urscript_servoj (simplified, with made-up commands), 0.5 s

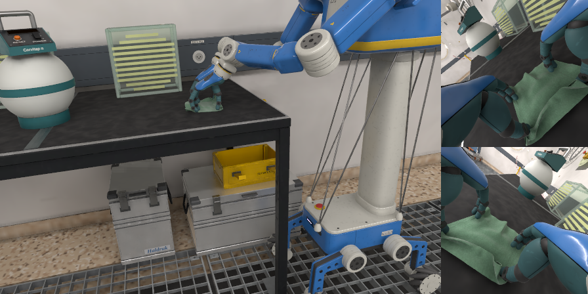R joints 11 31 -17 108 17 -71 40, 562 -226 845, 4 13 -99, 99 -16 2, 51, tips 15 16 124, 21 79 125, 5 85 125. L joints 50 17 -62 82 22 -63 64, 587 -98 846, -1 -14 -99, -98 21 -2, 59, tips 15 -8 124, 21 -79 126, 4 -86 125. Torso joints 659. Base. Camera 818 1095 1172, -21 -90 -37, -97 25 -6
right: servoj([0.1914, 0.5418, -0.2982, 1.8772, 0.2928, -1.2447, 0.6928])
right: rq_move(119)
right: set_thumb([0.015, 0.016, 0.124])
right: set_index([0.021, 0.079, 0.125])
right: set_middle([0.005, 0.085, 0.125])
left: servoj([0.8767, 0.2912, -1.0843, 1.4370, 0.3871, -1.1074, 1.1184])
left: rq_move(98)
left: set_thumb([0.015, -0.008, 0.124])
left: set_index([0.021, -0.079, 0.126])
left: set_middle([0.004, -0.086, 0.125])
set_torso([0.659])
set_base([0.000, 0.000, 0.0000])

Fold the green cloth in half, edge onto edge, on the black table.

right: servoj([0.1832, 0.5415, -0.3000, 1.8830, 0.2904, -1.2472, 0.6948])
right: rq_move(118)
right: set_thumb([0.015, 0.019, 0.124])
right: set_index([0.021, 0.076, 0.125])
right: set_middle([0.004, 0.086, 0.125])
left: servoj([0.8709, 0.2932, -1.0856, 1.4408, 0.3883, -1.1091, 1.1186])
left: rq_move(173)
left: set_thumb([0.016, -0.032, 0.121])
left: set_index([0.021, -0.065, 0.123])
left: set_middle([0.004, -0.079, 0.124])
